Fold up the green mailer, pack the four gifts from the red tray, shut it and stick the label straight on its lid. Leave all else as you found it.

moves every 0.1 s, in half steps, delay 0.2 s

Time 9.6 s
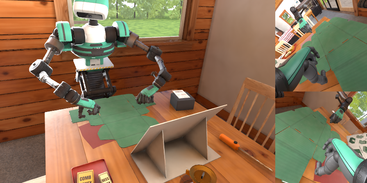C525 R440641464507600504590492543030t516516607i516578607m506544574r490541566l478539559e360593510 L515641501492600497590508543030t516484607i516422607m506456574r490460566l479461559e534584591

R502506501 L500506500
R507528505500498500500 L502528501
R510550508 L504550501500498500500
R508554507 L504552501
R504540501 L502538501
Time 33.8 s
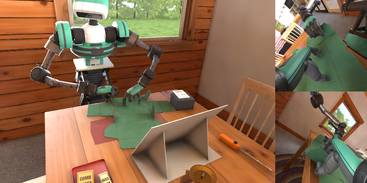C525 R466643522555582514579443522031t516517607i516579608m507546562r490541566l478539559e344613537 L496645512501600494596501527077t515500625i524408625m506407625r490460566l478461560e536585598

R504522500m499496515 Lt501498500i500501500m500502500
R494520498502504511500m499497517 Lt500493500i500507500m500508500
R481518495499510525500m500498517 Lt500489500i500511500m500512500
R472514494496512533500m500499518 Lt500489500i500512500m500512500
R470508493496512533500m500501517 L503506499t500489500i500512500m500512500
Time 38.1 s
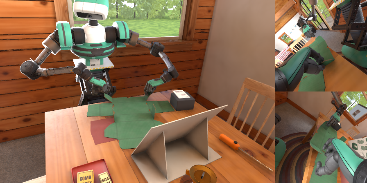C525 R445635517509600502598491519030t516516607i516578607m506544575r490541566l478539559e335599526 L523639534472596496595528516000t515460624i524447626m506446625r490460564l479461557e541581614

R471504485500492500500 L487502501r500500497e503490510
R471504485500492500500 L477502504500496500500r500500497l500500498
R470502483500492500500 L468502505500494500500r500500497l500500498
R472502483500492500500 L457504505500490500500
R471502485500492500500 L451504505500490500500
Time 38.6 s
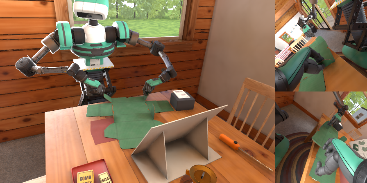C525 R437635513509600502596491526030t516516607i516578607m506544575r490541566l478539559e330594526 L519638534473596495594528519000t515460624i524447626m506447625r491460559l479461554e542580616

R471502485500492500500 L449506506500490500500t502479491r500499498l500499499
R471502485502492501500 L446506508499488502500
R472504483501494503500 L446506508499488502500
R472502483499494502500 L447506506500490500500m500509495r499499499l500499499
R471502485500492500500 L447506506500490500500
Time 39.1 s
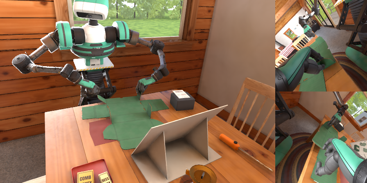C525 R430635509508600503594491533030t516516607i516578607m506544575r490541566l478539559e326590527 L506638535473596492592528528000t515459624i524447626m506446625r491459557l479460552e542578623

R471502485500492500500 L447508506500490500500
R470502483500492500500 L447506506502488501500t502481492i497513495r500498499
R472502483500492500500 L447506506501490503500
R472504483501492503500 L451508505499490502500
R473502486501494503500 L458506504500492500500e503492503
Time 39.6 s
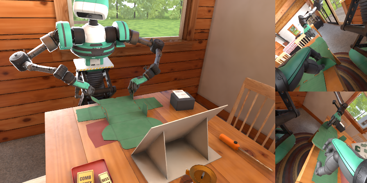C525 R422635505509600503592491539030t516516607i516578607m506544575r490541566l478539559e323586528 L493638536474596490589528537000t515459624i525446626m507446625r490457556l478459551e542577626

R482502491500496500500 L469506503500494500500
L478506501
R501502498 L489506502
hold
hold
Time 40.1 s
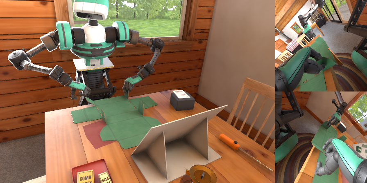C525 R418635503508600504590491542030t516516607i516578607m506544575r490541566l478539559e321585528 L486638537475596488587528541000t515459624i525446626m507446625r490457556l478459551e542577626

hold
R506510502499500502500 Lt501490496i497507497m499505497
R512518507 Lt500499500i500501500m500501500
R516522508499498502500 Lt500501500i500499500m500499500
R517522506499498504500 L499504502t500502500i500498500m500498500
R517522506 L505488504t500502500i500498500m500498500
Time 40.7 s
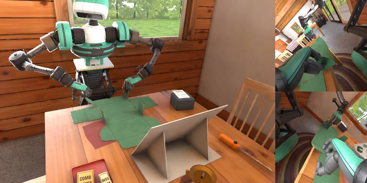C525 R421637503507600503590492542030t516516607i516578607m506544575r490541566l478539559e323587528 L486638537475596488587528541000t515460624i526445627m507445626r490457556l478459551e542577626

R514520507497500501500 L511468506501500498500t500502500i500497500m500497500
R509512505497500501500 L514462503503498493500t500508500i500491499m500492500r500501504l500500502
R503506503 L515472501507498488500t500513500i499487499m500488500l500501503
L515484499510500478500t500513500i499488499m499489500r500502507l501502506
L516492497514500475500t500508500
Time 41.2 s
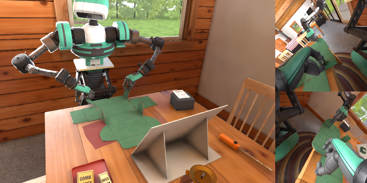C525 R423641505505600502590495543030t516516607i516578607m506544575r490541566l478539559e326590527 L489631538480597490588523542017t515468624i525436626m507436625r490458559l478459553e543573628

L510496495509498482500i499498500r500499503l500500503
Lr500500502l500500502
L500502500501500498500r500500502l500500502
hold
Lr500501501
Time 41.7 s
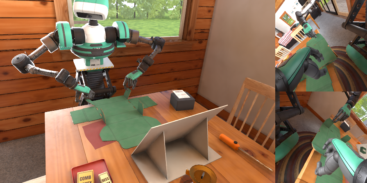C525 R423641505505600502590495543030t516516607i516578607m506544575r490541566l478539559e326590527 L491630537492600496589509544031t515476624i524430625m506430625r490459564l478461558e544572625

Lr500501501
hold
R498502499
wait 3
Lt500501500i500498500m500501499
Lt500508502i499490502m499509494
Lt500521502i496477502m499522478
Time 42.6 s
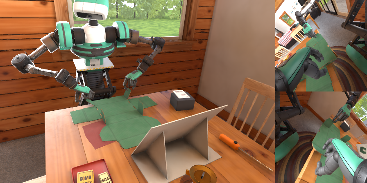C525 R423641505505600502590495543030t516516607i516578607m506544575r490541566l478539559e326590527 L491630537492600496590509544032t515477624i524430625m506430625r490460566l478461559e544573625

Lt500530499i494473499m500522464
Lt501527497i493476496m501515460
Li496486497m501504474
Lt500507498i497494498
Lm500501495
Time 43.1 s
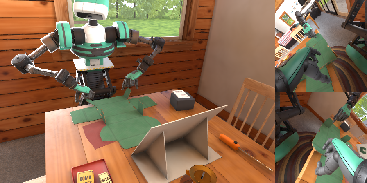C525 R423641505505600502590495543030t516516607i516578607m506544575r490541566l478539559e326590527 L491630537492600496590509544070t515511624i516395624m506456579r490460566l478461559e544573625

Lm500501497
hold
hold
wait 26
R506508502498500506500 L496506500t500489501i500505501
R511512504496500511500 L492510499501498498500t500484501i500511501
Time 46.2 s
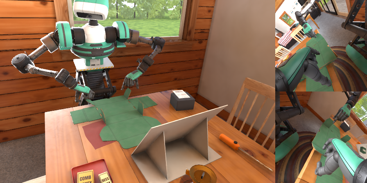C525 R423641505505600502590495543030t516516607i516578607m506544575r490541566l478539559e326590527 L491630537492600496590509544071t515512623i515396624m506456574r490460566l478461559e544573625

R515514506493498512500 L490512498501498496500t500485498i500512501
R514514507493498512500e520504486 L490510498t500488492i500508499
R512514507493498512500 L490512498501500498500t501487483i500508490
R511512504494498511500 L490514498501500496500i501510485
R507510503497500507500 L494518500t500496492i501509484
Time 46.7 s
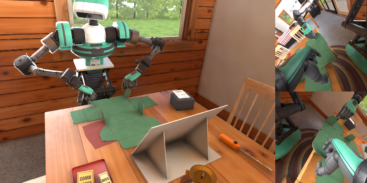C525 R426644506494600497589507544030t516516607i516578607m506544575r490541566l478539559e331592524 L489632537494600497589507544040t516489616i515413624m506456574r490460566l478461559e543574624

L496520499t499497499i500502501
L496522499t500491498i500508501m500500497r500499498l501500498
L496522500t500499500i500502498m501500500r499500500l501500500
L497524501501498498500t500496499i501507493m500500499r500500499l500500499
L498522499t501493498i502508493m500500497r500500497l500500498
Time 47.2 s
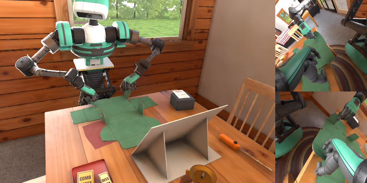C525 R427645506491599496589510544030t516516607i516578607m506544575r490541566l478539559e333594523 L488637537495600498589505545023t516479607i516425613m506456573r490460565l479461558e543576622

L498514499t500504500i500496498m500500501r500500501l500500501
L500506500m500500502
Lr500500502
Lt500503500r500500501
hold
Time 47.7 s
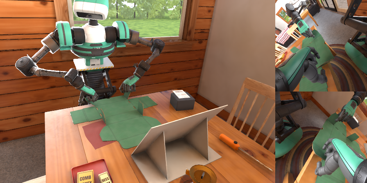C525 R427645506491599496589510544030t516516607i516578607m506544575r490541566l478539559e333594523 L488640537496600498589504545029t516484607i516422608m506456574r490460566l479461559e542577622

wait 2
R502502501 L498502499
R512502507 L488502493
R524500511501500498500 L477500487499502502500
R529488515504500489500 L471494485496502511500
R527476514510500480500 L473486488490500522500
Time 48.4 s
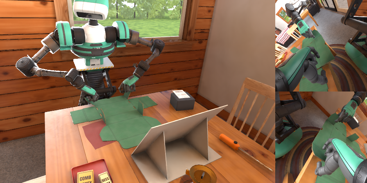C525 R429645507491600496589510544030t516516607i516578607m506544575r490541566l478539559e334595523 L485640536496600498589505545030t516484607i516421608m506456574r490460566l479461560e542578620

R523476513510500478500 L469486486486500527500
R519482511509500482500 L469492486486500525500
R511492506506500489500 L481498489492500516500
L493500495
R500502500501500498500 L498502499499498502500
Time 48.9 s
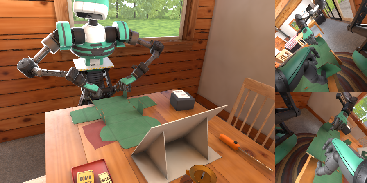C525 R435639510506600503589493544030t516516607i516578607m506544575r490541566l478539559e334596524 L477637532477597489587525543031t516485607i516421608m506456574r490460566l479461560e541581620

hold
hold
R507496505503500493500 L491506497495500509500
R516492508508498484500 L482512491491500518500
R529492515514498475500 L482516491490500522500
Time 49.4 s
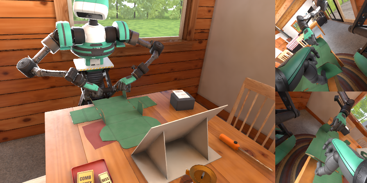C525 R436639511509600504589490544030t516516607i516578607m506544575r490541566l478539559e333596525 L476637531475596487585529543031t516485607i516421608m506456574r490460566l479461560e541582621

R536496518515500471500t501499500 L486518493490500520500e493518502
R536506518516500470500 L489522494491500518500
R529518515514500469500 L491524495489500517500t499499500
R520526510513500471500 L489524496489500517500
R514530507514500475500 L489524496491500518500
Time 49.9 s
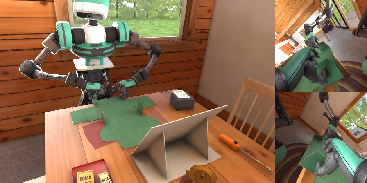C525 R445639515533593516583463542031t516515607i516578607m506544575r490541566l478539559e335602530 L472641529458588479579547540030t516484607i516421608m506456574r490460566l479461560e538588622

R512528507512500479500 L491522495494500515500
R511526506509500482500t499500500 L495514496
R509522503507500486500 L500486500503500491500
R507514503 L504458501511502476500
R501486498495500509500t500501500 L510434495516502470500t501501500
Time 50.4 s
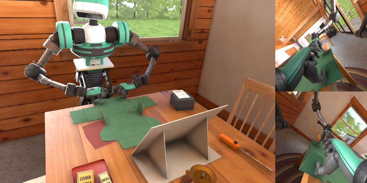C525 R448644517550583525575445537031t516515607i516578607m506544575r490541566l478539559e337609536 L471643528453585476576553538030t515484607i516421608m506456574r490460566l479461560e536591622

R495458496486500525500 L521432495518500468500
R494434487484500532500t500501500 L544448497516498470500
R492432482484500532500 L565470503512500473500e516452497
R478448468484500530500 L588490505511500476500
R459468449488500527500t500499500 L604504507511500481500
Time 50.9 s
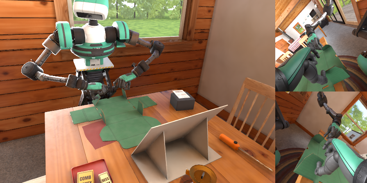C525 R447633514532594516584465542030t516516607i516578607m506544575r490541566l478539559e336601527 L480629528478597489586525544031t516485607i516421608m506456574r490460566l479461560e542578619

R442490432489500524500 L609516506510500485500
R433502422490500520500 L607522504507500488500
R429514416492500516500 L605532499503500491500
R431522415493500512500 L604542496502500494500
R436532414497500509500 L603548492501500496500
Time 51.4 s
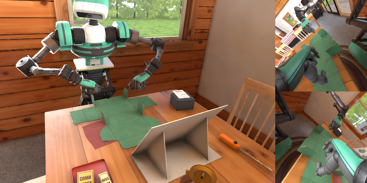C525 R432630497512599506589486544031t516515607i516578607m506544575r490541566l478539559e334592522 L508633530490599495589511545031t516485607i516421608m506456574r490460566l479461560e543574621

R441540412498500506500e504490489 L595548491
R446546411 L560532495
R449546419 L522514498
R468532449
hold
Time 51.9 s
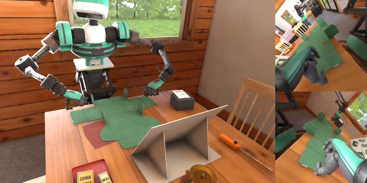C525 R416640474508600505589490545031t516515607i516578607m506544575r490541566l478539559e336591519 L527641528491600496589510545031t516485607i516421608m506456574r490460566l479461560e542578618

hold
hold
hold
hold
R499526502 L499528504e501500498
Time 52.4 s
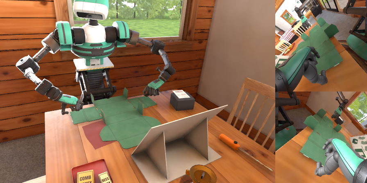C525 R415641472508600504589491545031t516515607i516578607m506544575r490541566l478539559e337591519 L527641528492600496589509545031t516485607i516421608m506456574r490460566l479461560e542578618

R501550503 L498550506
R503554503 L499552504
R503536499 L499538502
R500520500 L499520502
hold
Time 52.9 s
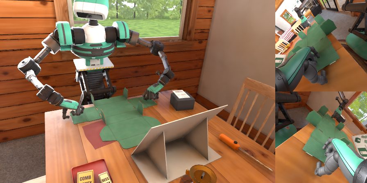C525 R415650472508600504589491545031t516515607i516578607m506544575r490541566l478539559e339595520 L527650529492600496589509545030t516484607i516421608m506456574r490460566l479461560e542580616

R500506500499500502500
Rt501500500 L500510500
R500506500
R502506501 L498510499
R509506505 L491510497
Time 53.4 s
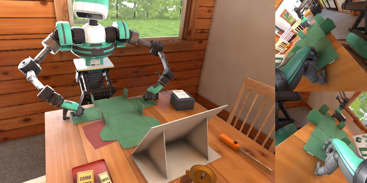C525 R415651472507600504589492545030t516516607i516578607m506544575r490541566l478539559e339595520 L527650529492600496589509545030t516484607i516421608m506456574r490460566l479461560e542580616

R516506508 L483510494
R520506510 L478510490
R520504510501500496500 L478508490499500504500
R514496507507500488500 L483500494494500515500
R509486505514500475500 L488492498488500526500
